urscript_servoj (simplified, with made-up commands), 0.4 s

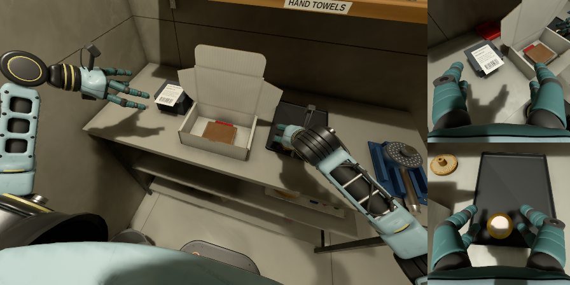R joints 36 34 -50 120 12 -89 148, 534 -130 55, 71 -3 -71, -4 -100 0, 69, tips 19 -42 131, 19 43 131, -19 43 131, -19 -42 131. L joints -3 47 35 116 87 -83 60, 473 368 180, 65 -50 -57, -61 -79 0, 112, tips 19 66 131, 19 -66 131, -19 -66 131, -19 66 131. Torso joints 594. Base. Head 16 54. Camera 123 21 505, 56 16 -81, 27 -96 0
right: servoj([0.6234, 0.5957, -0.8742, 2.0983, 0.2179, -1.5503, 2.5790])
right: rq_move(98)
right: set_thumb([0.019, -0.042, 0.131])
right: set_index([0.019, 0.043, 0.131])
right: set_middle([-0.019, 0.043, 0.131])
right: set_ring([-0.019, -0.042, 0.131])
left: servoj([-0.0586, 0.8235, 0.6087, 2.0329, 1.5123, -1.4421, 1.0475])
left: rq_move(0)
left: set_thumb([0.019, 0.066, 0.131])
left: set_index([0.019, -0.066, 0.131])
left: set_middle([-0.019, -0.066, 0.131])
left: set_ring([-0.019, 0.066, 0.131])
set_torso([0.594])
set_base([0.000, 0.000, 0.0000])
set_head([0.2774, 0.9421])

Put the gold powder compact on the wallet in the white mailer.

right: servoj([0.6013, 0.6181, -0.9037, 2.0476, 0.1921, -1.4639, 2.5976])
right: set_ring([-0.019, -0.043, 0.131])
